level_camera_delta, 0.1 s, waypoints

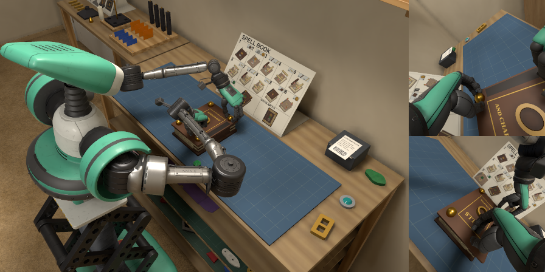R -46 995 1056, -1 100 0, 54 0 84, 12, tips 15 33 124, 24 61 125, 6 60 125, -10 40 66, -21 39 59. L 108 992 1139, -1 100 1, -78 -2 62, 19, tips 16 -30 124, 24 -64 125, 7 -64 125, -10 -40 58, -21 -39 53. Base. Camera 1081, 0 70 72, 100 0 0

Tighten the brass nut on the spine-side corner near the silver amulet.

R500508498499500501499t499500500i500500500m500500500r500500499l500500499 L501500500499513499497t500500500i500501500m500500499r500500501l501500500 B500500500
